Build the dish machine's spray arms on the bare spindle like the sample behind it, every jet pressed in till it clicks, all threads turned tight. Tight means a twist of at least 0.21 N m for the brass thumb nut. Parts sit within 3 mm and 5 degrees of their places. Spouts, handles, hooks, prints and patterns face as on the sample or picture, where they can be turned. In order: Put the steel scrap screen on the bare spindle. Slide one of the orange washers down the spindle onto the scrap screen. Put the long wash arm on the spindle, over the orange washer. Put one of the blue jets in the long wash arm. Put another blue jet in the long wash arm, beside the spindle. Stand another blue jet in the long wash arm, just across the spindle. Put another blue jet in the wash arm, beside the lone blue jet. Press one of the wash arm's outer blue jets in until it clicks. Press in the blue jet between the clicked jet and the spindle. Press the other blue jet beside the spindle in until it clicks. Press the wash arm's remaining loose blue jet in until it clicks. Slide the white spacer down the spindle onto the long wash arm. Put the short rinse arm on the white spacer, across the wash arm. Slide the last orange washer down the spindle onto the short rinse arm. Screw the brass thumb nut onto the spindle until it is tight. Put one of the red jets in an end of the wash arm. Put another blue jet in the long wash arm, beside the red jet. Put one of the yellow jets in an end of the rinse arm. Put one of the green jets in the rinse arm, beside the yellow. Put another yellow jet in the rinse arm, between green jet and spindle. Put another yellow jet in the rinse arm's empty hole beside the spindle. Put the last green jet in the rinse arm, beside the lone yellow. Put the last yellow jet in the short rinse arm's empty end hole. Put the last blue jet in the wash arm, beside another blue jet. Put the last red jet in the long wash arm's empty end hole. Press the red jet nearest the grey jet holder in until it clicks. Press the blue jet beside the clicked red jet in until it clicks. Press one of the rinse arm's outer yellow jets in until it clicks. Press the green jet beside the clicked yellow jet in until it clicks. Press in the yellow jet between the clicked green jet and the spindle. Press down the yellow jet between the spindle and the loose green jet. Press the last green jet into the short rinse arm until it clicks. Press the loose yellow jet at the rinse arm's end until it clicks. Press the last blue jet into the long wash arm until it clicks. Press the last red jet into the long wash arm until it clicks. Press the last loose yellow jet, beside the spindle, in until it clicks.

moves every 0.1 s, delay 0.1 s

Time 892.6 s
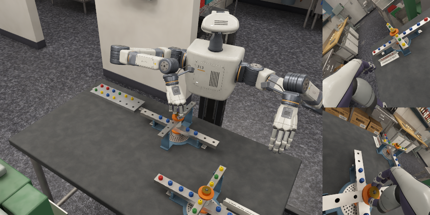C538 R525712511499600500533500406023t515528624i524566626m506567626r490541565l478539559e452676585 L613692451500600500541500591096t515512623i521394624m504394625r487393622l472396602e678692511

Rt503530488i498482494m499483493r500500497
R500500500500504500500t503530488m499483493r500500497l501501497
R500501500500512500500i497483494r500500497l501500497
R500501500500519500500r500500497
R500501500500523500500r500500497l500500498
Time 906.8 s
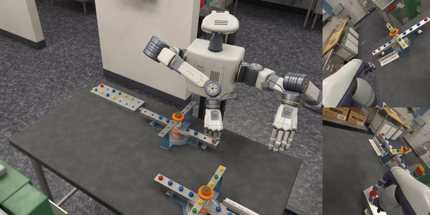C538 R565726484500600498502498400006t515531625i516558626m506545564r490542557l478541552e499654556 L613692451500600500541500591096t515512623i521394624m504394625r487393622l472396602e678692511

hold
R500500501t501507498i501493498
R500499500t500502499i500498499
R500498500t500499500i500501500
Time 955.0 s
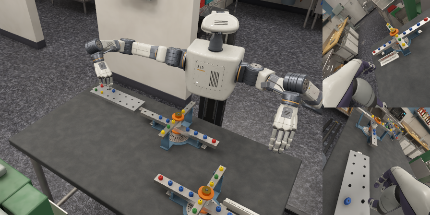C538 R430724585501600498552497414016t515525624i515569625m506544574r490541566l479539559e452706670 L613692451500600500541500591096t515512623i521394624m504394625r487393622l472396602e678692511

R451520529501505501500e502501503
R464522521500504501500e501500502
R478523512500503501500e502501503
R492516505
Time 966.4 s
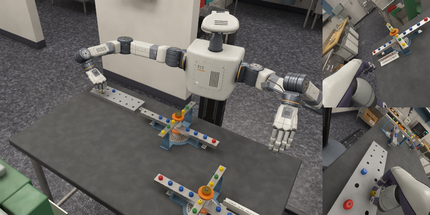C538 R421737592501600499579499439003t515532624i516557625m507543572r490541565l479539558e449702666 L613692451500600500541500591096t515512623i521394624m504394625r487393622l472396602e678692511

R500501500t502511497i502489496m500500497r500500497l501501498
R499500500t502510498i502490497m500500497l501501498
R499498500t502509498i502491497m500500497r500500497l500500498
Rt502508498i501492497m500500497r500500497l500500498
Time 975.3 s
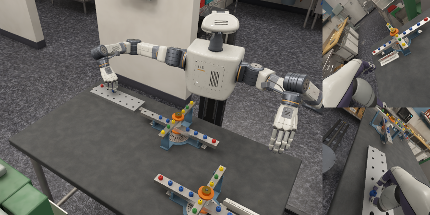C538 R438737596500600499558499418006t515531625i515560627m506543574r490541566l479539559e461711680 L613692451500600500541500591096t515512623i521394624m504394625r487393622l472396602e678692511

Rt502514495i503485494m500500497r500500497l501500497
hold
Rt501513497i502487496m500500497r500500497l501501497
R500501501t501511497i501488496m500500497r500500497
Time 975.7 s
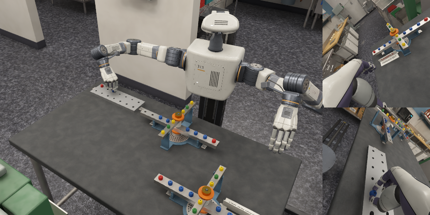C538 R437737596500600499558499418005t515531624i516559626m506543571r490541563l479539557e461711680 L613692451500600500541500591096t515512623i521394624m504394625r487393622l472396602e678692511

R500500501t501510498i501489497m500500497l500500498
R499499500m500500497r500500497l500500498
R499496500t501509498i502490497m500500497l500500498
R499487500m500500497r500501497l500501498
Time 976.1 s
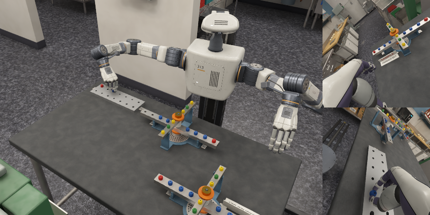C538 R437737596501600499558499418005t515531625i516559626m506544568r491541560l479540554e461711680 L613692451500600500541500591096t515512623i521394624m504394625r487393622l472396602e678692511

R501477499t501508498m500500497l500501498
R507472493i501490497r499501498
R514473485t501506498i501493498m500501499r499501499
R525477474t500505498i500495498m500500501r499501501l500500501
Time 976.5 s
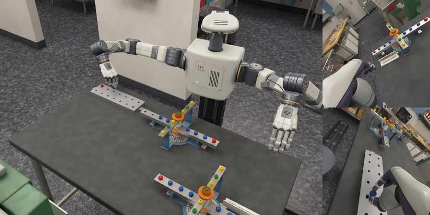C538 R439729595500600499558499418005t515531625i516559626m507544565r490542557l479541552e459710679 L613692451500600500541500591096t515512623i521394624m504394625r487393622l472396602e678692511

R533481465m500500502r500500502l500500502e485492481
R538485460t501506499
R539488458m500500502r500499502l501499502
R540491458
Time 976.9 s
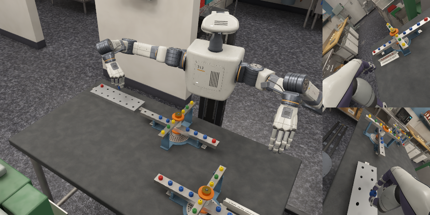C538 R450722581500600499558499418006t515530624i516559626m507544566r490542559l478541553e454707672 L613692451500600500541500591096t515512623i521394624m504394625r487393622l472396602e678692511

R541493458
R540494458
R540495457t500507498i501493498
R540496457t500508498i501492498m500500499r500501499l500501499
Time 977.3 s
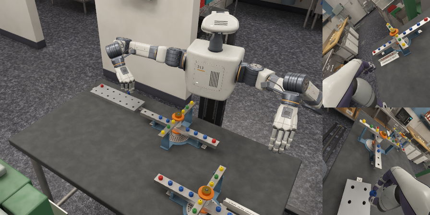C538 R465719565500600499558499418006t515530625i516559626m507544567r490541560l479540555e447700661 L613692451500600500541500591096t515512623i521394624m504394625r487393622l472396602e678692511

R541498457e488478457
R541499457t501508498i502491498m500500498r500501498
R540500457499500500500l500500499
R540503458
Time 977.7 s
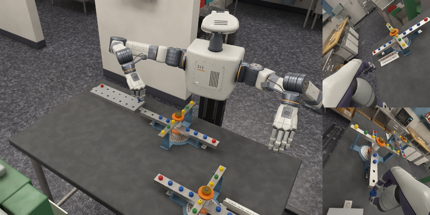C538 R480718548500600499558499418006t515531624i516559626m507544566r490542559l478541554e441692644 L613692451500600500541500591096t515512623i521394624m504394625r487393622l472396602e678692511

R538505460i501491497m500501499r500500499l500500499
R531510468
R522514477
R511511489
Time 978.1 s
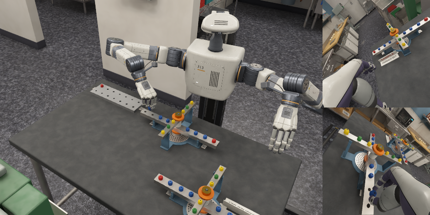C538 R493721534500600499558499419006t515531625i516559626m507545565r490542558l478541552e439686626 L613692451500600500541500591096t515512623i521394624m504394625r487393622l472396602e678692511

R503505496
hold
hold
R500500500
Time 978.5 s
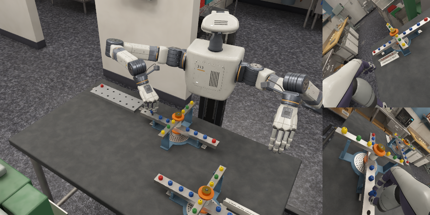C538 R494723532500600499558499418006t515531625i516559626m507545565r490542558l478541552e440685622 L613692451500600500541500591096t515512623i521394624m504394625r487393622l472396602e678692511

R501501499
R501501497
R501502497
R501503498
R500506499e500498501
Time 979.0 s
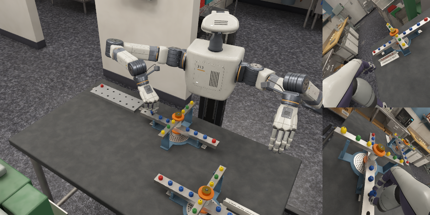C538 R495723531500600499558499418006t515531625i516559626m507545565r490542558l478541552e440685621 L613692451500600500541500591096t515512623i521394624m504394625r487393622l472396602e678692511

R500509500
R500508500
hold
R500502500
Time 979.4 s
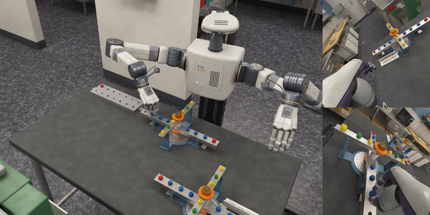C538 R495726531500600499558499418006t516530625i516559626m507545565r490542558l478541552e440685621 L613692451500600500541500591096t515512623i521394624m504394625r487393622l472396602e678692511

hold
hold
Rt500506498i500494498
R500499500t500502500i500498500
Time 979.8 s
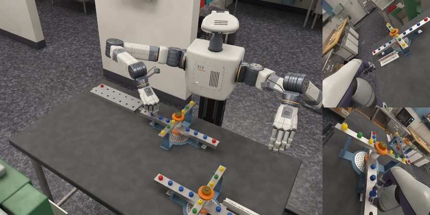C538 R495727531500600499558499418006t516530625i516559626m507545565r490542558l478541552e440686621 L613692451500600500541500591096t515512623i521394624m504394625r487393622l472396602e678692511

R500498500t500499500i500501500
R499495500t500497500i500503500
R498486501t500495500i500505500
R494477506t500491500i500512499m500500502r500500502l501499502
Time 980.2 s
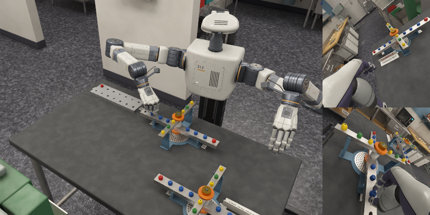C538 R495726531500600499558499418009t516529625i516560626m507545565r490542558l478541552e440685621 L613692451500600500541500591096t515512623i521394624m504394625r487393622l472396602e678692511

R481477518500502500500t500495500i500509499m500499507l501498503
R467483531500504500500t499499499i499505499r500499506l501499506
R457491541500505500500m499500505
R454496545500505500500t500501500m499500503r500499505l500500503
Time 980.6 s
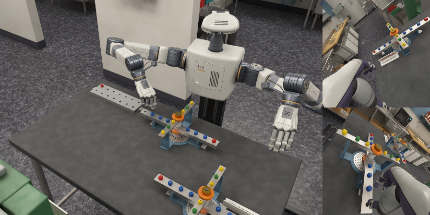C538 R489718537500600498556499417019t515522625i516570625m507544570r490541561l479539556e439686629 L613692451500600500541500591096t515512623i521394624m504394625r487393622l472396602e678692511

R454501544500505500500r500500502l500500502
R454503543501505500500m500500502r500500502
R453505543501504500500r500500501
R454505543501504500500m500500501
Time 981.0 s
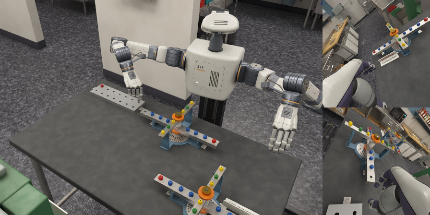C538 R472718554500600498550498414018t515523624i515570625m506544573r490541565l479539559e443695650 L613692451500600500541500591096t515512623i521394624m504394625r487393622l472396602e678692511

R454506543500505500500e519523542
R455507543500505500500e518523535
R454508543500505500500
R454509543501505500500
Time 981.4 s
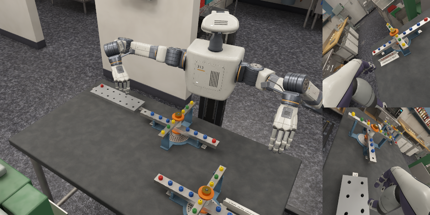C538 R455720571501600498545498411018t515523624i515570625m506544574r490541566l479539560e450703666 L613692451500600500541500591096t515512623i521394624m504394625r487393622l472396602e678692511

R454510543501505501500
R454511543501505501500
R455512542500505501500e514512516
R455513542500505500500e513512514
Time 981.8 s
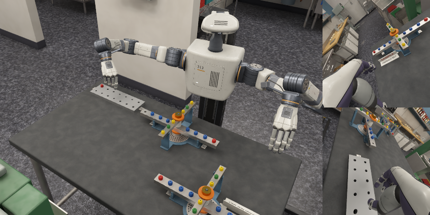C538 R438724588500600498539498408018t515523624i515570625m506544574r490541566l479539560e457709676 L613692451500600500541500591096t515512623i521394624m504394625r487393622l472396602e678692511

R456515541500505500500e510510510
R458518540501504500500e509507509
R469521530501503501500
R481522517501502501500
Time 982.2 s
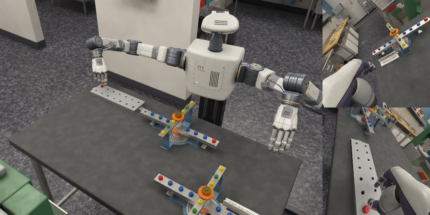C538 R422729604501600498533498406018t515523624i515570625m506544574r490541566l479539560e461713681 L613692451500600500541500591096t515512623i521394624m504394625r487393622l472396602e678692511

R492516506
hold
R500501500
hold
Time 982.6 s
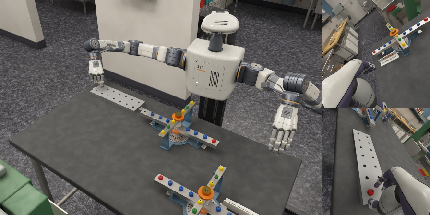C538 R417735609500600498531498405018t515523624i515570625m506544574r490541566l479539560e463714682 L613692451500600500541500591096t515512623i521394624m504394625r487393622l472396602e678692511

hold
R502505500t500505500i500496500
R504509500500500499500
R504509500t500505500i500496500
Rt500505500i500495500
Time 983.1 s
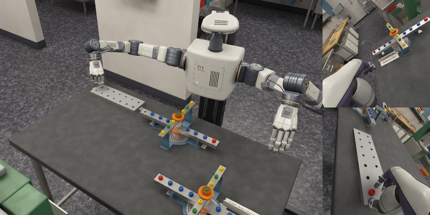C538 R418737609500600499531499405014t515527625i515568625m506544574r490541566l479539560e463714683 L613692451500600500541500591096t515512623i521394624m504394625r487393622l472396602e678692511

Rt500505500
Rt501506500i500495500
Rt500506499i500495500
Rt500507499i500495500
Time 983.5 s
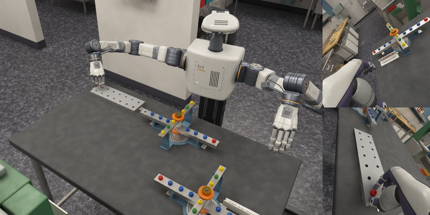C538 R419737609500600499531499405009t514529625i515563625m506544574r490541566l479539560e464714683 L613692451500600500541500591096t515512623i521394624m504394625r487393622l472396602e678692511

Rt500504499
Rt501506498i501495498
Rt502510497i502491497m500500497r500500497l500500497
R500501500t502513496i502489496l501500497
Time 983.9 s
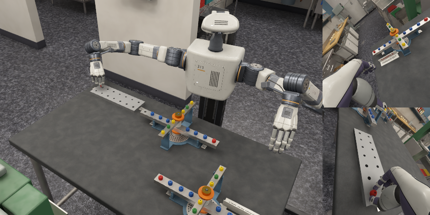C538 R419737609500600499531499405006t514531625i515560626m506544574r490541566l479539560e464714683 L613692451500600500541500591096t515512623i521394624m504394625r487393622l472396602e678692511

R500500500t501511497i501491497m500500497r500500497
R500499500i501492497m500500497r500500497l501501497
R500498500t501509498m500500497
R500491500i501493498m500500497r500500497
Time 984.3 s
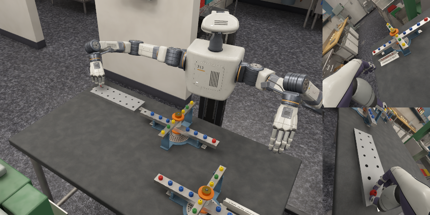C538 R419737609501600499532499405005t515532624i516560625m506544571r490541562l479540556e464714683 L613692451500600500541500591096t515512623i521394624m504394625r487393622l472396602e678692511

R500482500m500500497r500500497l500500498
R503474496t501508498m500500497l500500498
R510473489m500500497r500501498l500500498
R521475479
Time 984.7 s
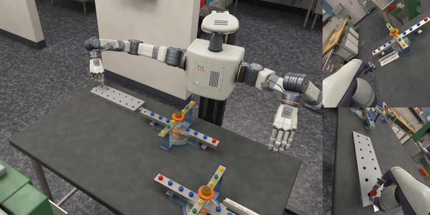C538 R419732608501600498531498405005t515533624i516561625m506544567r490540559l479540553e463713682 L613692451500600500541500591096t515512623i521394624m504394625r487393622l472396602e678692511

R531480470t501507498i501493498m500501498l500501499e493498492
R537484463r499501499
R540487459m500500499
R541490459
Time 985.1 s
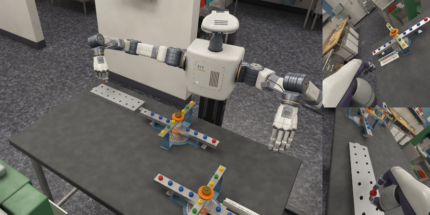C538 R429724598500600498531498405005t515532624i516561625m506545564r490542558l479541552e460711679 L613692451500600500541500591096t515512623i521394624m504394625r487393622l472396602e678692511

R542492459
R542493459
R542494459e485490480
R541495459e483488474
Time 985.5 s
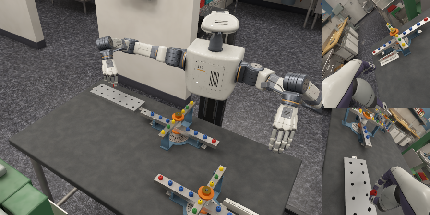C538 R444720582500600499531499405005t515532624i516561625m506545564r490542557l478541552e455707674 L613692451500600500541500591096t515512623i521394624m504394625r487393622l472396602e678692511

R541496459
R541497459
R542498459
R542500458
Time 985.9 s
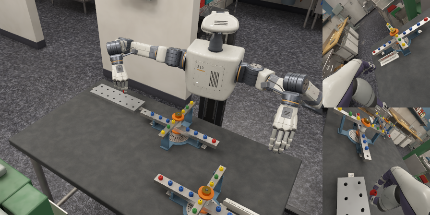C538 R459719566500600499531499405005t515532624i516561625m506545564r490542557l478541552e448702664 L613692451500600500541500591096t515512623i521394624m504394625r487393622l472396602e678692511

R542501458
R541502458
R541503459e490478452
R536507464e494479457
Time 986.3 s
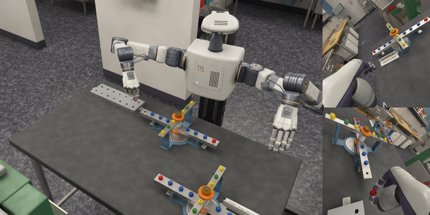C538 R474719550500600499531499405005t515532624i516561625m506545564r490542557l478541552e442694648 L613692451500600500541500591096t515512623i521394624m504394625r487393622l472396602e678692511

R527512473e497486467
R516513484
R507508493
hold
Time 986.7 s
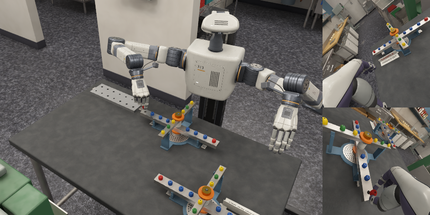C538 R485722538500600499531499405005t515532624i516561625m506545564r490542557l478541552e440689634 L613692451500600500541500591096t515512623i521394624m504394625r487393622l472396602e678692511

R500500501
hold
R500501500500500501500
R500503499
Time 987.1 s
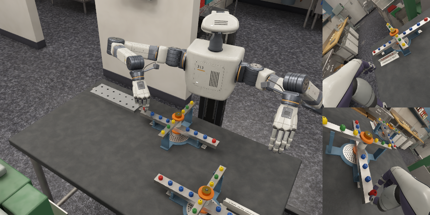C538 R485723538500600498531498405005t515532624i516561625m506545564r490542557l478541552e440689634 L613692451500600500541500591096t515512623i521394624m504394625r487393622l472396602e678692511

R501505499
R501508499
R501510499
R500508500
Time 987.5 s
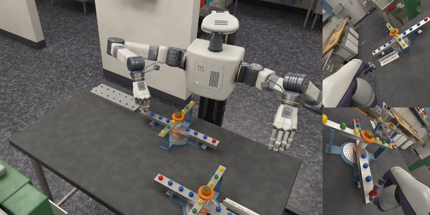C538 R485725538500600498531499405005t515532624i516561625m506545564r490542557l478541552e439689633 L613692451500600500541500591096t515512623i521394624m504394625r487393622l472396602e678692511

hold
hold
hold
Rt500503499i500496499
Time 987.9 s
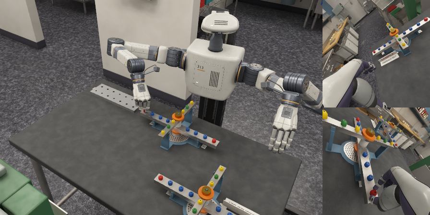C538 R486727538500600498531499405005t515532624i516561625m506545564r490542557l478541552e439689633 L613692451500600500541500591096t515512623i521394624m504394625r487393622l472396602e678692511

R500499500t500501500i500499500
R500497500t500498500i500502500
R500495500t500496500i500504500
R500488500t500494500i500506500m500500502r500500502l500500502
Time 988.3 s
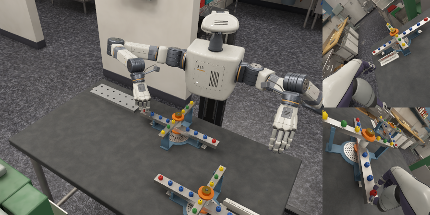C538 R486726538500600498531499405007t515531624i515562626m506545564r490542557l478541552e439689633 L613692451500600500541500591096t515512623i521394624m504394625r487393622l472396602e678692511

R500481500m500498504l501498503
R500484500m500499507r500498506l501498505
Rt500499500r500499505l500499504
R500499500m500501504r500500504l500500504
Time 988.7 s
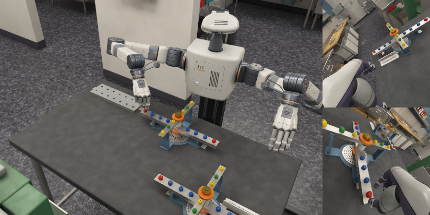C538 R485721538500600498531499405014t515526624i515568626m506543569r490541561l479539556e440688633 L613692451500600500541500591096t515512623i521394624m504394625r487393622l472396602e678692511

Rm500500502r500500502l500500502
Rm500500502r500500502
Rt505502500i500503500m500500502
Rt528514498i500518500m499501516r500497505l500500502
Rt547533486i502547492m497529547r499507533l500499514
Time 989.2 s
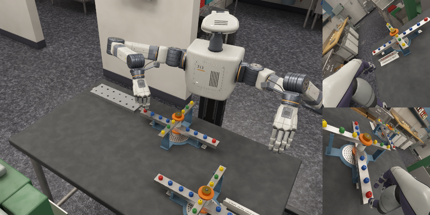C538 R485721538500600498531499405015t515526624i515569626m506543573r490541565l478539559e440688633 L613692451500600500541500591096t515512623i521394624m504394625r487393622l472396602e678692511

Rt547551469i507561481m496582546r494548554l493521540
Rt522559457i508552475m498602516r493594535l483563538
Rt494551460i509527482m501578487r494593503l479578514
Rt486530476i505511490l486560490
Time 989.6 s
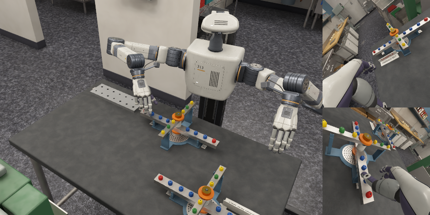C538 R485721538500600498531499405033t571574598i521629610m502615626r486583621l473559599e440688633 L613692451500600500541500591096t515512623i521394624m504394625r487393622l472396602e678692511

Rt493510491i502500500m501507494l496525487
Rt498494505i494478517m500479513r500495503l500505496
Rt495478513i491444527m499431514r502457517l503480512
Rt483465513i492421520m501403482r505413499l511443510
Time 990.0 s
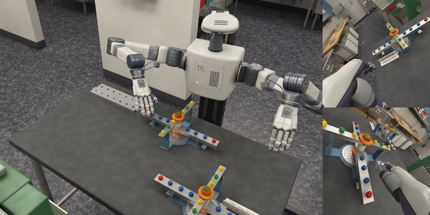C538 R485721538500600498531499405022t559601575i524634606m504643611r483638604l459618590e440688633 L613692451500600500541500591096t515512623i521394624m504394625r487393622l472396602e678692511

Rt471456503i498431506m502423455r507414462l517425480
Rt470462494i501461497m503464454r506446451l513445460
Ri501485497m501493477l509478463
Rt491489497i500494498m500499492l504497484
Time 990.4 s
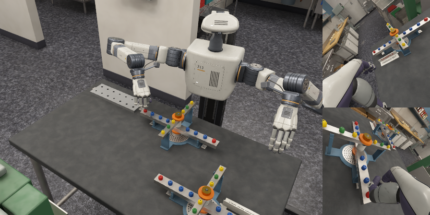C538 R485721538500600498531499405000t532557585i517553626m506545582r490542581l474541579e440688633 L613692451500600500541500591096t515512623i521394624m504394625r487393622l472396602e678692511

Rt498498499r500500494l502500494
R500499500499499499500t498498499i500498500r500501495l501500496
R500496500498498499500t498498499i500499500
R499495501496496498500
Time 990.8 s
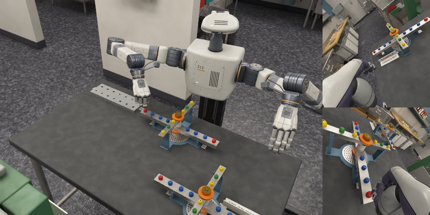C538 R486721538500600498532498405000t523546581i517547624m506544574r490540568l478539561e440688633 L613692451500600500541500591096t515512623i521394624m504394625r487393622l472396602e678692511

R498496502494494498500i500499500
R497500503493492497500i500501500
R497503503493492497500
R498505503494493496500
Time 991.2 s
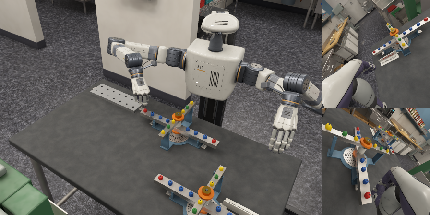C538 R485719538503600491538491408000t521544581i517546624m506544574r490540566l478539560e440690637 L613692451500600500541500591096t515512623i521394624m504394625r487393622l472396602e678692511

R498506502495495497500i500502501
R499507501497497498500i500502501
R500508501
R500510500
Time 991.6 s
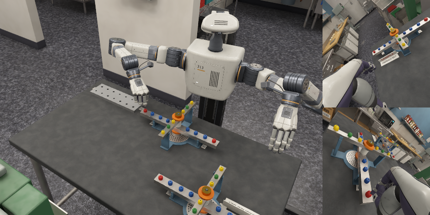C538 R484721538507599485544483412000t521544581i518547624m506544574r490540566l478539560e440693641 L613692451500600500541500591096t515512623i521394624m504394625r487393622l472396602e678692511

R499513501
R498516501
R497520502i499501500
R496524501
